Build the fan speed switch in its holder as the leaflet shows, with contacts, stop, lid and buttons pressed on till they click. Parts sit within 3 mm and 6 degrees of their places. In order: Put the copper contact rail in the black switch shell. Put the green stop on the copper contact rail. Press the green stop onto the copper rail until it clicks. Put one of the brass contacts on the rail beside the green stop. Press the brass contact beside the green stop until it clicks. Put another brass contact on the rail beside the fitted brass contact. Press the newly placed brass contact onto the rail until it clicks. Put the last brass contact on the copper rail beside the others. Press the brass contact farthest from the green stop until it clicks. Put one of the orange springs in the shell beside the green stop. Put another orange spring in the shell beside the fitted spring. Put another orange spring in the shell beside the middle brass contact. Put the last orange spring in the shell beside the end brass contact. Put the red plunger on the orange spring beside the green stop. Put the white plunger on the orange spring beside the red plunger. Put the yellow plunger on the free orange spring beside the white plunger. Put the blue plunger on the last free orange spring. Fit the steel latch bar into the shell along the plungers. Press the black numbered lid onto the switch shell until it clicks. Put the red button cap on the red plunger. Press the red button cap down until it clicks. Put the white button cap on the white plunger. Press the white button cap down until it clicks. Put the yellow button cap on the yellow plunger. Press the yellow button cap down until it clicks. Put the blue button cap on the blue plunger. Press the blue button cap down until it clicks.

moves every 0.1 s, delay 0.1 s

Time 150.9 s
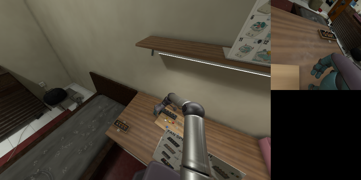C544 R561704376500600500405500469020t515529624i524564625m507564626r490540566l478539559e577602316

R575499475500503500500e535502484
R572499466500503500500
R568500458500503500500
R564499451500503500500
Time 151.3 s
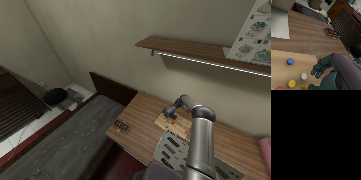C544 R586704370500600500404500472020t515529624i524564625m507564626r490540566l478539559e589604312

R558500448500503500500
R553501448
R546503452500502500500
R541506457500502500500e520496482
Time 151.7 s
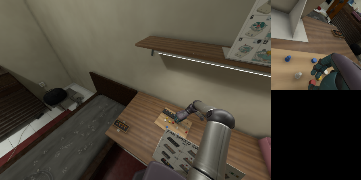C544 R606704354500600500403500475020t515529624i524564625m507564626r490540566l478539559e601599303

R533509465e516501486
R526511472500502499500
R518512480
R511512487
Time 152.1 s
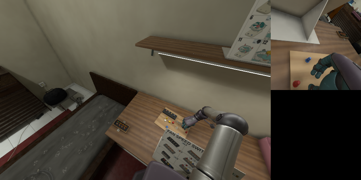C544 R618707342500600500403500477020t515529624i524564625m507564626r490540566l478539559e607598297

R506509493
R502505497500500500500
hold
hold
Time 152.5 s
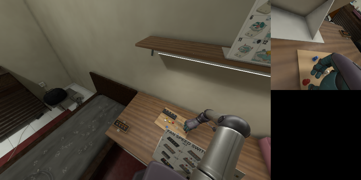C544 R621711339500600500402500478020t515529624i524564625m507564626r490540566l478539559e609600296

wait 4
R499499500
hold
hold
R499500499
hold
hold
R500506497
R500512495
